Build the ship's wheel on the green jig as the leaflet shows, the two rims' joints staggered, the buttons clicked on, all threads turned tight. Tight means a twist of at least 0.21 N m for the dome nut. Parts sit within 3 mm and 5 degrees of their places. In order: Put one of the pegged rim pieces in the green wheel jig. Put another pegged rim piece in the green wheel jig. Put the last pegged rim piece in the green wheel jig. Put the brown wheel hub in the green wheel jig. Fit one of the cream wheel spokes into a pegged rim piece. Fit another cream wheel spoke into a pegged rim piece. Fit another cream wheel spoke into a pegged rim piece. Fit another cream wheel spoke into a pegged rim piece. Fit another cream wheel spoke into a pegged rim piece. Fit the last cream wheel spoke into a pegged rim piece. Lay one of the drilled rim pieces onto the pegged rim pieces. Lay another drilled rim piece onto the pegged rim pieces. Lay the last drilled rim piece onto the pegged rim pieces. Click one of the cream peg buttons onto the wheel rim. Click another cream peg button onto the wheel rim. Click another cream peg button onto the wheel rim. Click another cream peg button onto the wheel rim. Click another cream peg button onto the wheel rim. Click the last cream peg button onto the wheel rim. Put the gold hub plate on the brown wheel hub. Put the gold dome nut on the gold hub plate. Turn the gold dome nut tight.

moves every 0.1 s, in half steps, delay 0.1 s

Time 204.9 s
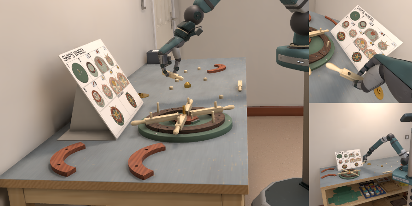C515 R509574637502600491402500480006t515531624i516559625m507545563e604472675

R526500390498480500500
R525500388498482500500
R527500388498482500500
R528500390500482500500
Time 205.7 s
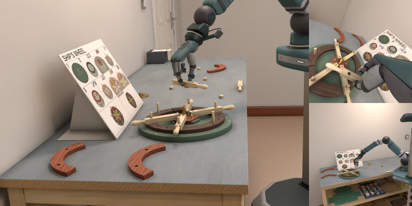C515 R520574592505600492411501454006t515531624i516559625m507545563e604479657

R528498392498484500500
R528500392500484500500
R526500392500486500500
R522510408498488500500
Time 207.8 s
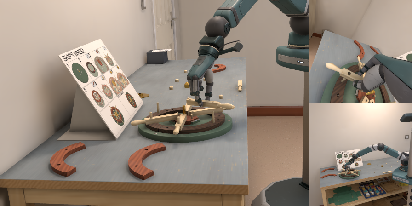C515 R529581554508599491420501440006t515531624i516559625m507545563e603497639

R499512504497506497500
R500518502500502498500
R500520500
R500516500
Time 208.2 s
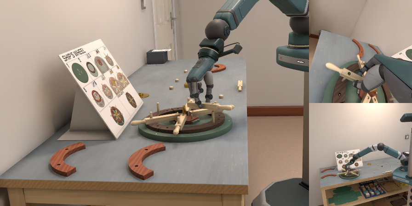C515 R529584555510599488418501443006t515531624i516559625m507545563e602497639

R500510500
hold
R500502500
hold
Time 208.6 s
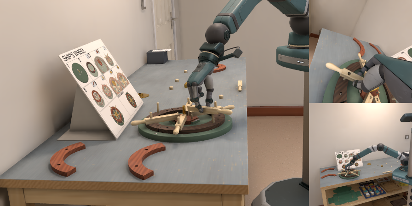C515 R529586555510599489418502443006t515531624i516559625m507545563e602498639

hold
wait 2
R498504500
R498510500
R500516500
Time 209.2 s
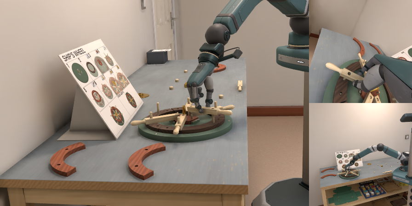C515 R529587555510599489418501443006t515531624i516559625m507545563e602499638

R500516500
R500514500
R500508500
hold
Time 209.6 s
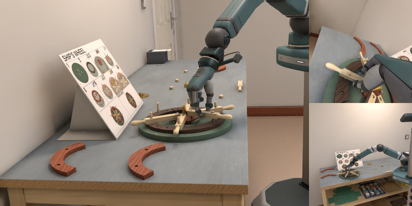C515 R529590555510599489418501443006t515531624i516559625m507545563e601500638

hold
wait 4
R500504502
R500510502
R500512500
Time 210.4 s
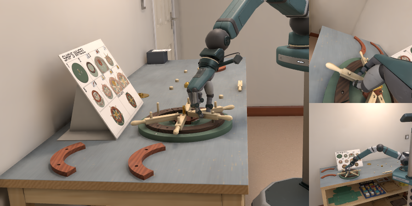C515 R529591555510599489418501443006t515531624i516559625m507545563e601500638

R500510500
R500506500
R500504500
hold
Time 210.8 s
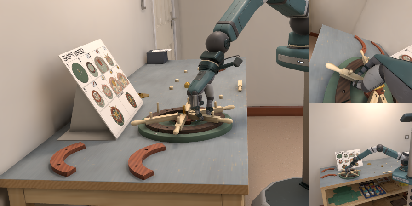C515 R529593555510599489418501443006t515531624i516559625m507545563e601501637

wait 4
R499500502
hold
hold
hold
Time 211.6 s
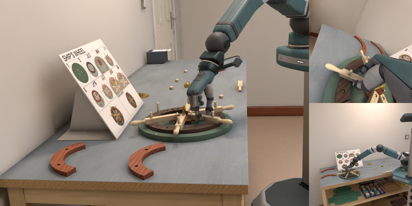C515 R529593555510599489418501443006t515531624i516559625m507545563e600502637

Rt500508498i501492498
Rt501500500i500499500
Rt500498500i500502500
Rt500496500i500504500
Rt500493500i500509500m500500502
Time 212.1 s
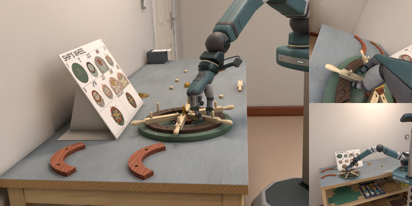C515 R529593555510599489418501443009t515529625i516561625m507545563e600502637

Rt500493500i500509500m500497504
Rt500497500i500506500m500499505
Rm499500506
Rm499500506
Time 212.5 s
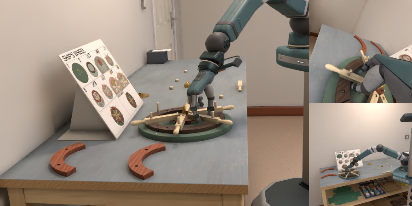C515 R529593555510599489418501443019t515523625i516570625m507543567e600502637

Rm500500506
R500480500m500500502
R500444500m500500502
R505416511499504496500m500500502
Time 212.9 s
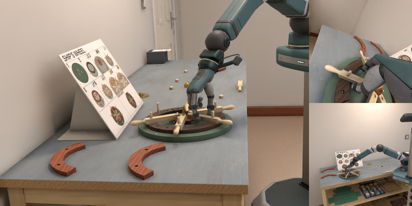C515 R529590555510599489418501443019t515524625i516570626m506544572e601501638

R509410529499514490500
R518430553501526479500
R526466578500538469500
R533492591501548465500
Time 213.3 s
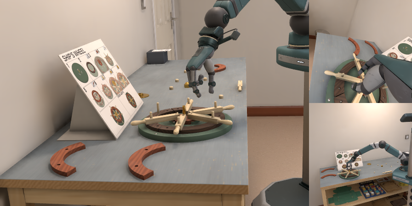C515 R532574563518597486411510455018t515524625i516570626m506543574e605490643

R535500596501552465500
R535502598504554466500
R535502598504554466500
R535502596506554467500
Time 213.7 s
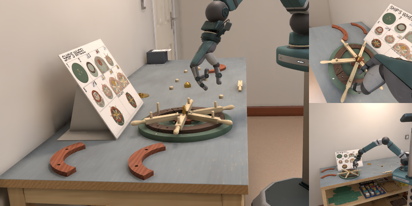C515 R540574583535591476406533490018t515524625i516570626m506543574e608479652

R535502596507554469500
R535504596507556471500
R535504596508556473500
R536502594510556473500
